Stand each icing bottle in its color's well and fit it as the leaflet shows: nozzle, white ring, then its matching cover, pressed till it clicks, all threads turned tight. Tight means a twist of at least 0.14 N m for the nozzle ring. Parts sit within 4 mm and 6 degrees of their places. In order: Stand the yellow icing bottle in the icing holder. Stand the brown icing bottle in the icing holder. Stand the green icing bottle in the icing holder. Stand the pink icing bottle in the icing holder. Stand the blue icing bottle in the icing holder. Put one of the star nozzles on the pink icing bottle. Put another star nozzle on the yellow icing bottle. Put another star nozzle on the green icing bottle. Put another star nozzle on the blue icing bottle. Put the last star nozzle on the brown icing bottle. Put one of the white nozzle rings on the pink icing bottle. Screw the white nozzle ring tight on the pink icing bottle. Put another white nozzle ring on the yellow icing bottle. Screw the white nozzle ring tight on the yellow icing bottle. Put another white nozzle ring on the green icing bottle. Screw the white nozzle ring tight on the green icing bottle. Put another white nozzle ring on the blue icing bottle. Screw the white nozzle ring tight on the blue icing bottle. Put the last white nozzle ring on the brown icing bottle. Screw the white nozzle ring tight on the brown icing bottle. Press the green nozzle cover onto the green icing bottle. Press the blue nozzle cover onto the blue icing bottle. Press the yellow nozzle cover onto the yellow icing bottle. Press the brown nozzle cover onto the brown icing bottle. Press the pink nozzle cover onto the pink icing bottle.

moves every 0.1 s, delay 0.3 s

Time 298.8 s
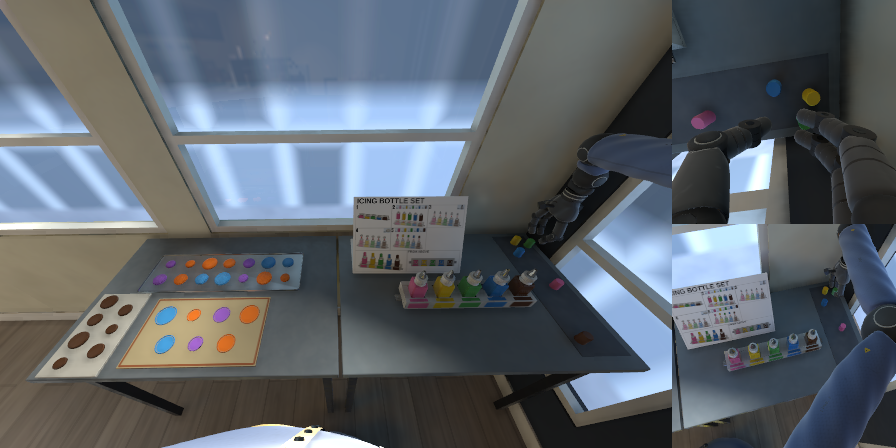C542 R701662408501600502520497598031t500472676i515526678m485526678e660547306

R502507502e487515513
Re494508506
R498499497501500499500
hold
hold
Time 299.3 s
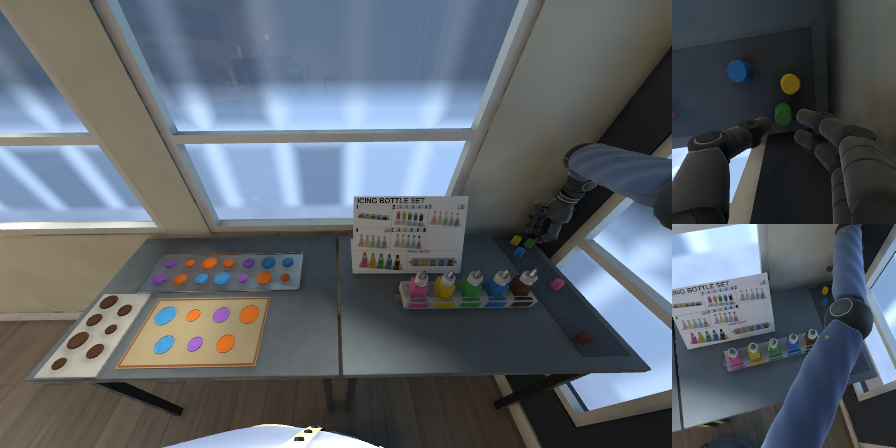C542 R708669415503600503520496598031t500472676i515526678m485526678e649556319

R497505497
R496511497
R497515497
R498515497
R498512497
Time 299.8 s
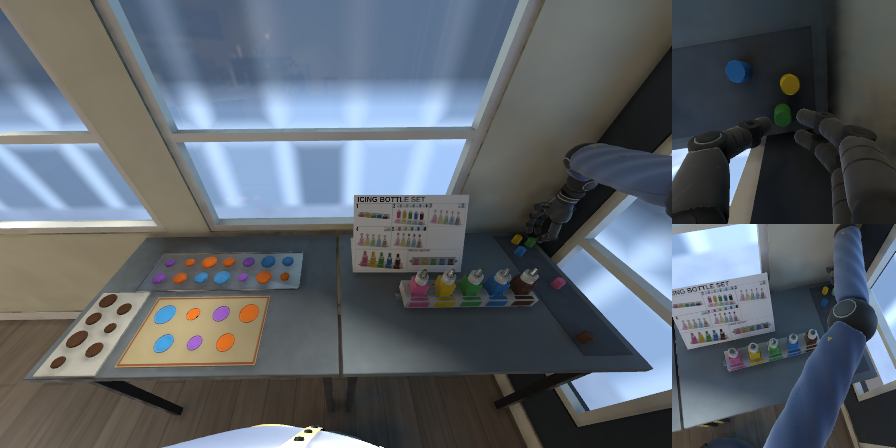C542 R708671416503600504520495598031t500472676i515526678m485526678e650557318

R498507498
hold
R498499497
hold
hold
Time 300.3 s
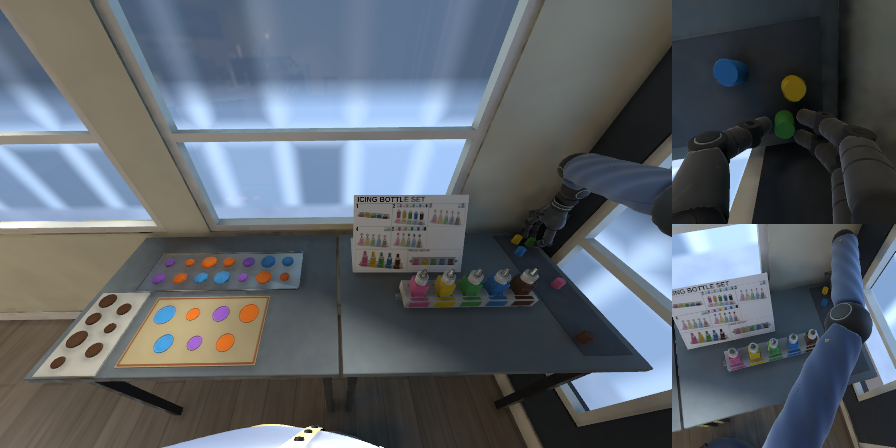C542 R708678416503600504520495598031t500472676i515526678m485526678e649562319

Rt500503500i500496500m500496500
Rt500504500i500495500m500495500
Rt500504500i500495500m500495500
Rt500504500i500495500m500495500
Rt500504500i500496500m500496500
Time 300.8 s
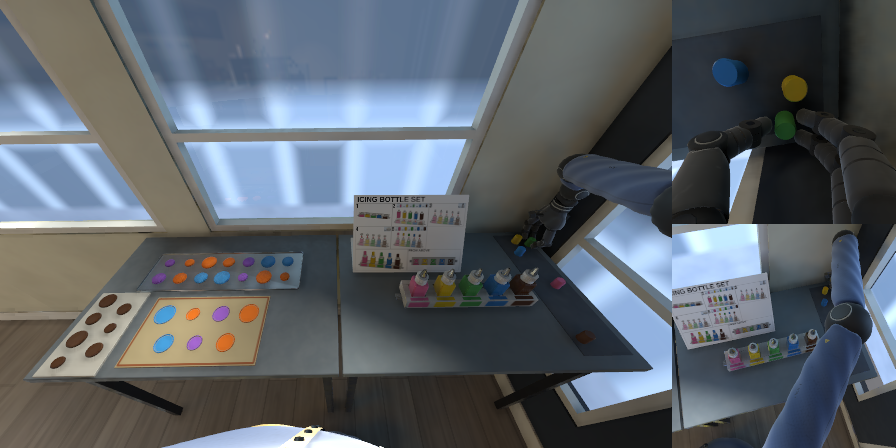C542 R708678415503600504520495598026t500475676i515523678m485523678e649561319

Rt500499500i500499500m500499500
Rt500513495i500490496m500490496
Rt500526488i500480491m500479491
R498497497t500534482i500474488m500473487
R498491497
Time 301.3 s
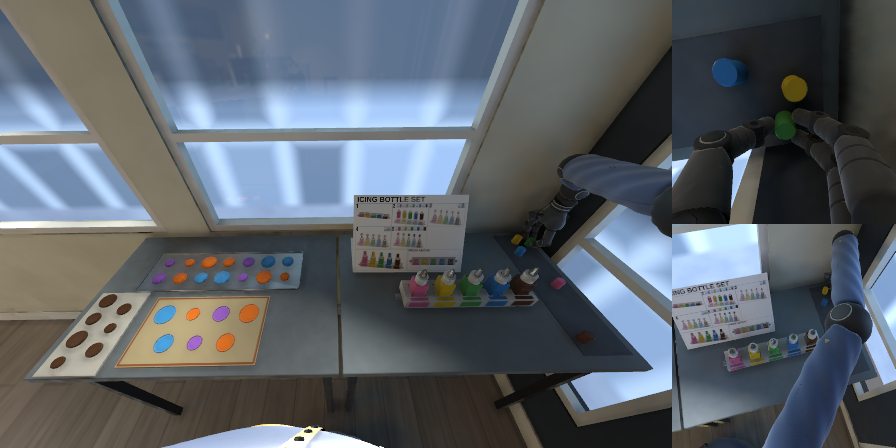C542 R708678415503600504520495598020t500477677i515519678m485520678e649561319

R497484497t500532483i500475489m500472487
R491476494500499500500t500532483i500474488m500471487
R484470489500498500500
R475470482500496500500t500533482
R466474477499495500500
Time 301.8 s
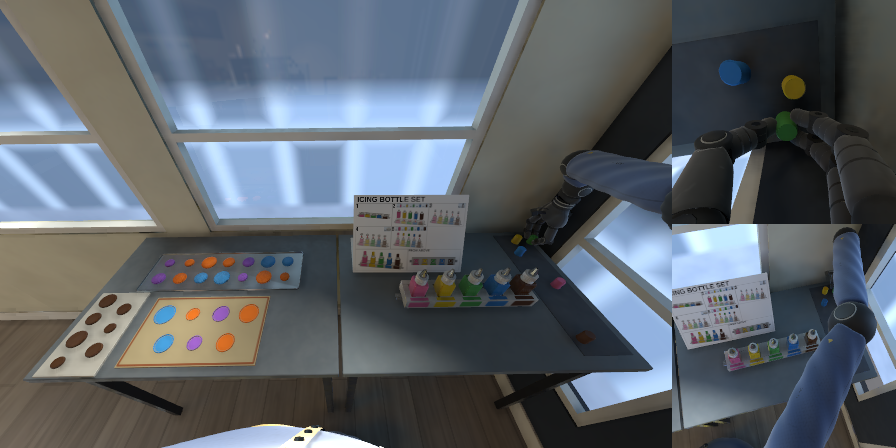C542 R706672415503600504520495598014t500481675i515517677m485519677e652556315

R460477474499495501500
R456478473499494501500
R454478472499494501500
R454479472499494501500e513486476
R454480472499494501500e511487478
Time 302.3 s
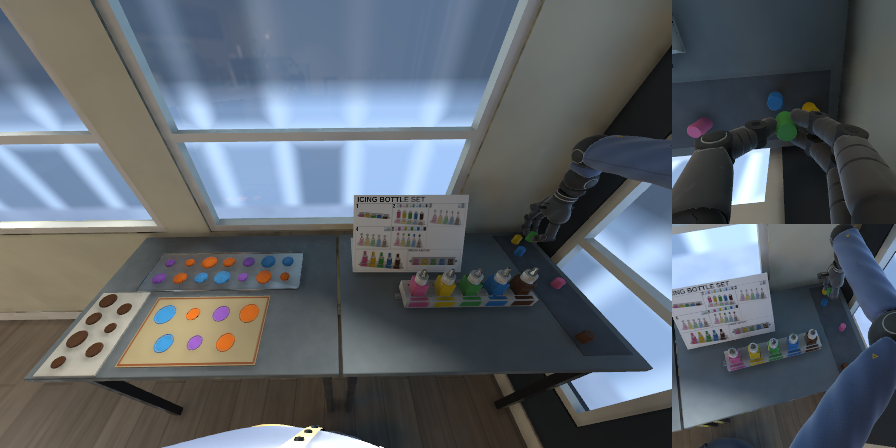C542 R688659403504600505511495599014t500481675i515517677m485518677e668541295

R454481471499494501500e510490479
R453482471499494501500e508492482
R453482471499494501500e507494484
R454483471499494501500e506495486
R453484472499494501500e504494489
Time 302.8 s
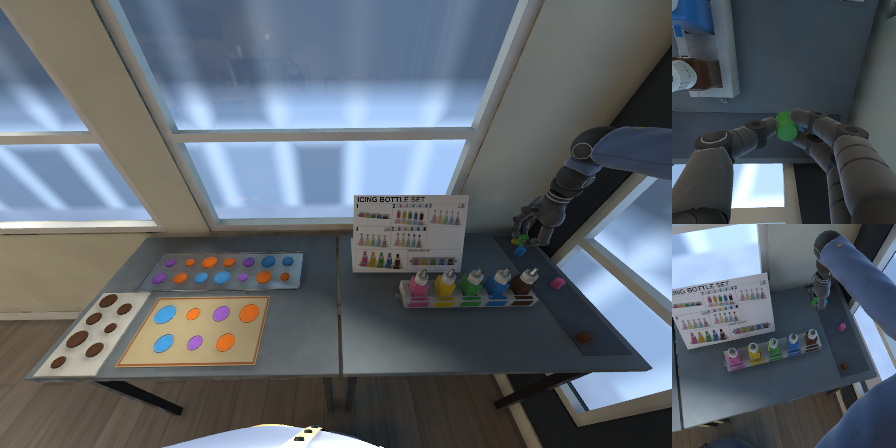C542 R666649390504600506500494600014t500481675i515517677m485518677e674535283

R452484472499494501500e502493492
R452484471498494501500e501491494
R452486471498494501500e499488496
R452487471499494501500e499489496
R453490472499494501500e499495499
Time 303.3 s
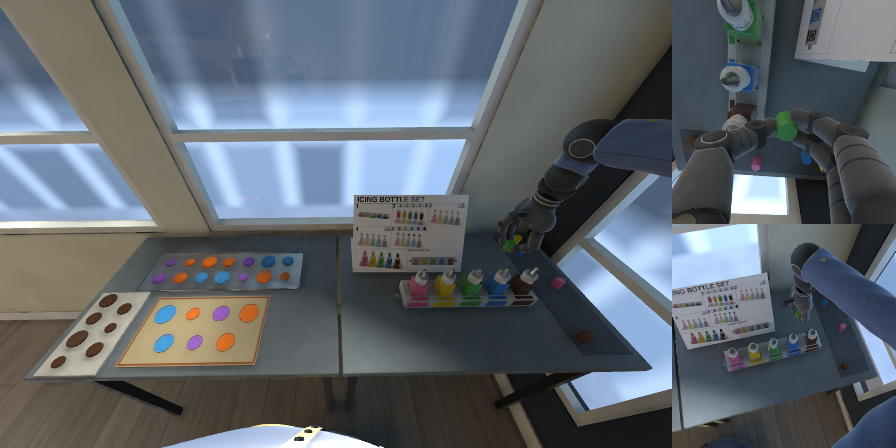C542 R640641375503600506489494599014t500481675i515517677m485518677e678530274

R455492473499494501500e495486502
R462496477499495501500e493481503
R471499483499496501500
R482502490
R492504495
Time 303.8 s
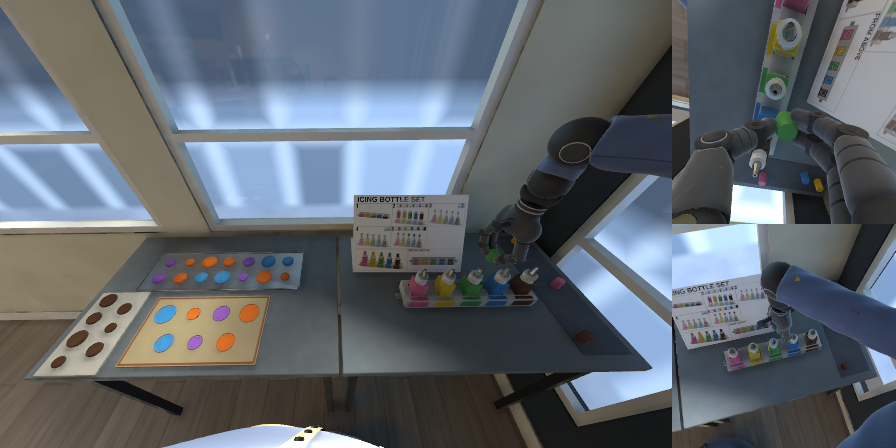C542 R616635360502600507478494597014t500481675i515517677m485518677e676522272

R497503498
hold
R498498499
Rt500532483m500470486
hold
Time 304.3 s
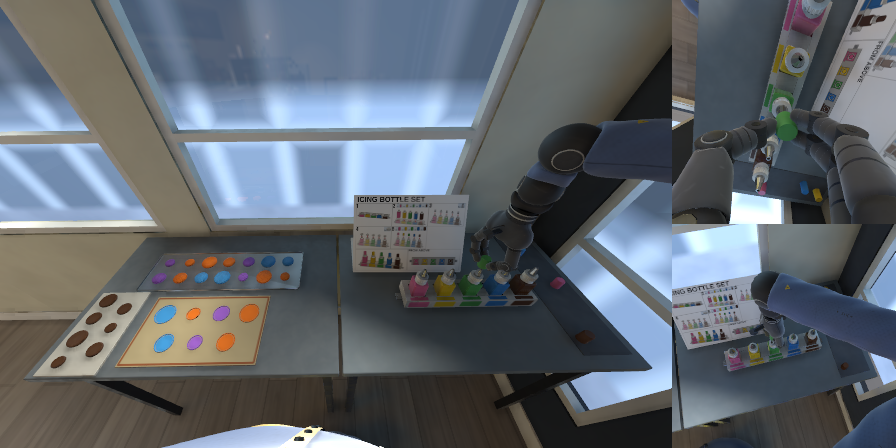C542 R610637356501600506475495597014t500481675i515517677m485518677e675520274

R499505497501499500500
R498514495502499499500
R498519495503500499500
R498519498
R499515499e500507503
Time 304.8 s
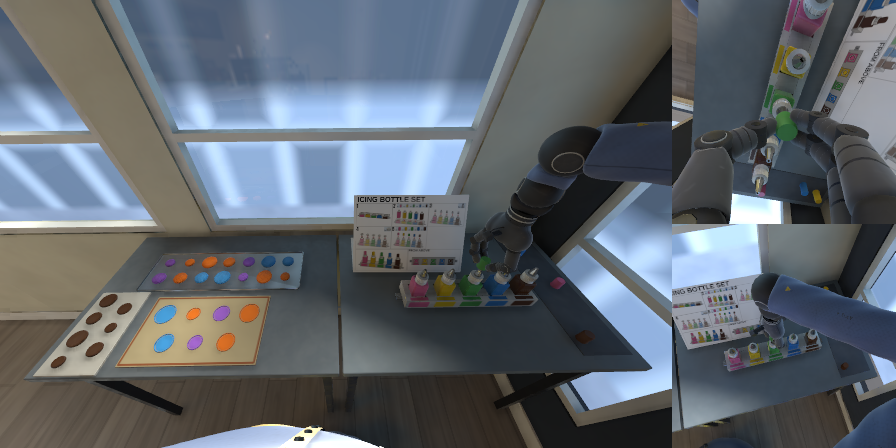C542 R610640355502600507475494597014t500481675i515517677m485518677e676522274

R499509499e500502501
R498506499500500500500e501506501
R498508499
R499511499
R499512499t500533482i500474488m500472487
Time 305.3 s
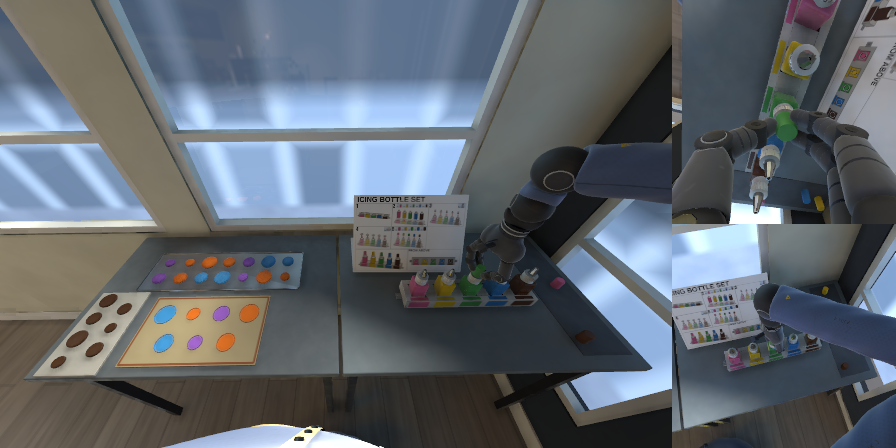C542 R610647355502600508475492596014t500481675i515517677m485518677e676524275

R499513499
hold
R498507499
R499500499
R499496499
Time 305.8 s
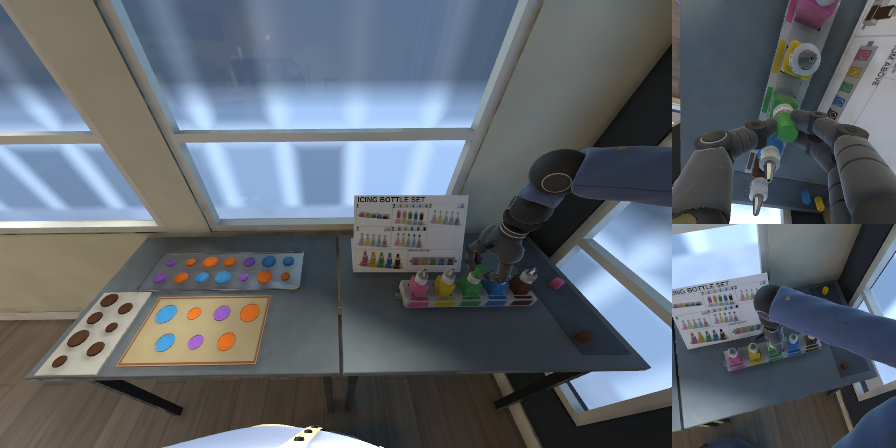C542 R610648356502600509475492596013t500482674i515516676m485519677e677526276

R498493499
R497492498
R498493498
hold
hold
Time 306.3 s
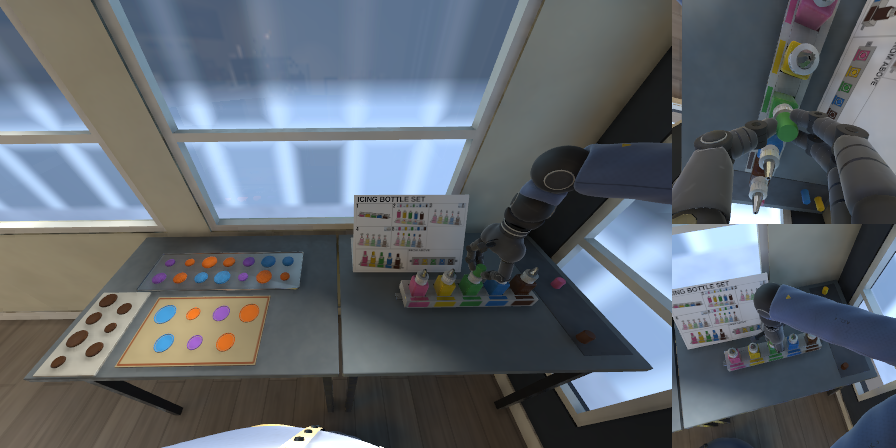C542 R609646355502600508475493597014t500482674i515517677m485519677e676525274

hold
R498501499t500522490i500482493m500480493
R498504499t500505498i500496499m500495499
Rt500499500i500501500m500501500
R499499499t500498500i500502500m500502500
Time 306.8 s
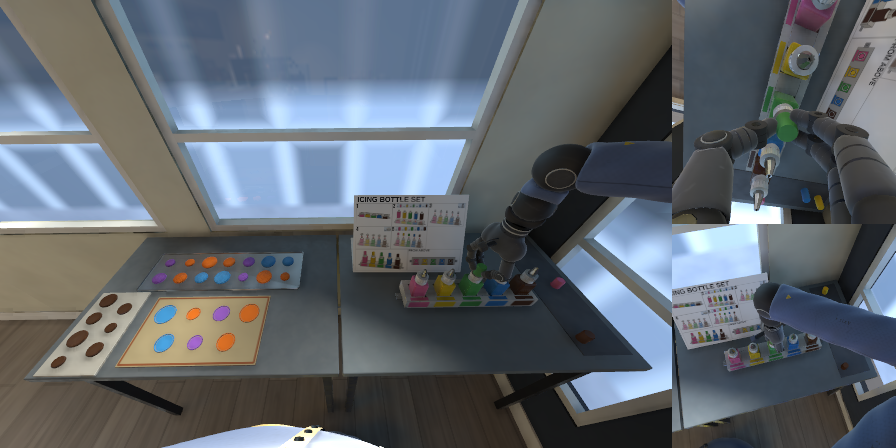C542 R610646355502600508475492597014t500482674i515517677m485519677e676525274

hold
hold
Rm500500499
Rt500500499i500501499
hold
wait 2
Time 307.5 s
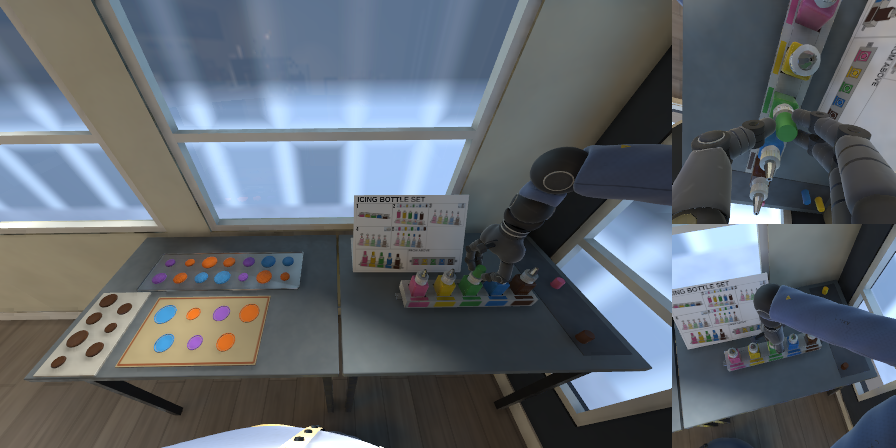C542 R609647355502600508475493597020t500478675i515519677m485522677e676526275

Rt500501500
R499497499t500499500i500501501m500501500e500499499
R500487500m500502500e500493496
R503476502500499500500i500501500
R515474510499498500500t500501500
R529479518499497500500t500501500i500502500
R538490524499496500500t500498502i500504501m500501501e502499494
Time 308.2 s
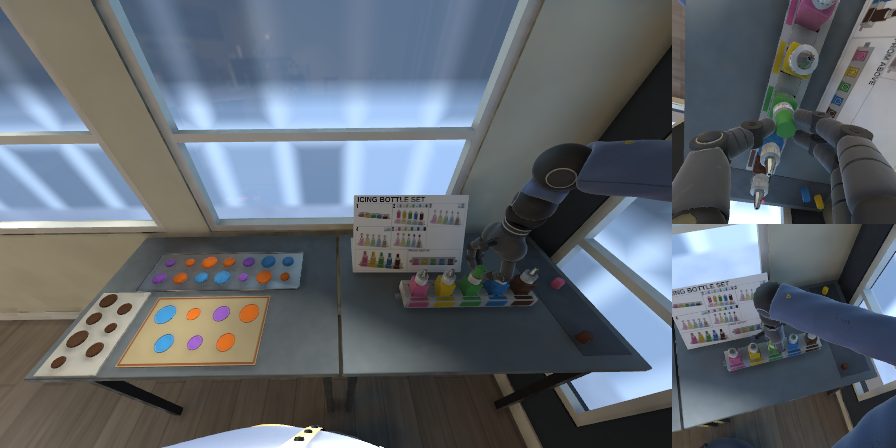C542 R610644355502600508475493596023t500477674i515521677m485523677e676524274

R543500527498496499500t500496502e500503502
R544507528498496499500i500503501m500502501e500506505
R544511528499496499500t500498501m500501500e499507508
R544514527500496499500t500498501e497509512
R543516526500496499500i500501500e496510514
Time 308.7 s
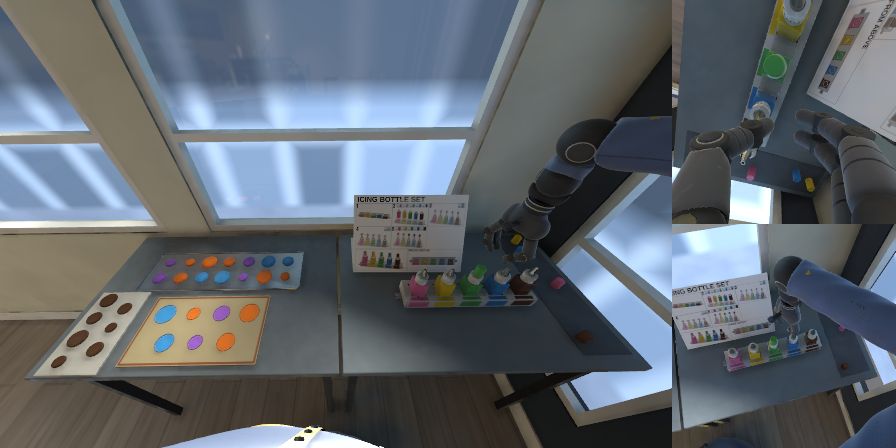C542 R631639368501600505468495594028t500474676i515525678m485525678e677522272

R542518525499496499500t500499500e495512517
R542518526500496499500e493512521
R541520527500496499500e492513522
R541521526500496499500e492522525
R540522525500496499500e492529526
